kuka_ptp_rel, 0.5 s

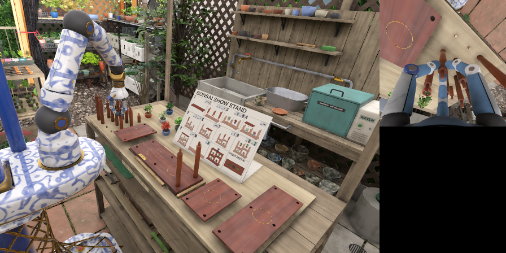R joints -16 21 20 114 -10 47 -56, 404 221 118, 1 0 -100, -13 99 0, 13, tips 0 -14 145, 12 7 145, -13 7 145. Torso joints 579. Base. Camera -54 -847 640, 60 66 -46, 77 -64 8

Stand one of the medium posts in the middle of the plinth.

PTP_REL {A1 8.35, A2 -9.05, A3 -0.38, A4 4.28, A5 4.67, A6 3.89, A7 -11.37}
GRIP(0.0)
